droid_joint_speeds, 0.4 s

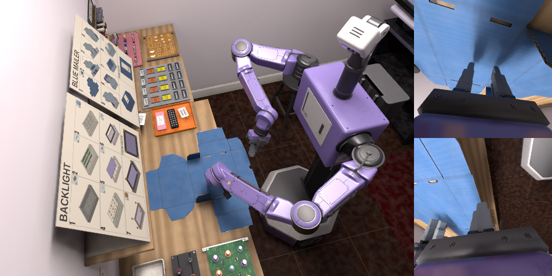R joints 98 40 64 138 -106 -74 40, 359 -46 35, 34 23 -91, -94 6 -34, 0. L joints 79 30 90 82 -60 -77 -17, 557 35 38, 0 -42 -91, 100 5 -3, 38. Torso joints 720. Base. Camera 661 615 1184, -8 -57 -82, -97 23 -6

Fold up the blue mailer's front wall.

[-0.01, -0.02, -0.02, 0.00, -0.04, 0.00, 0.02, 1.00, -0.02, -0.01, 0.00, 0.00, -0.01, 0.03, -0.04, 0.56, 0.000, 0.000, 0.000, 0.000]
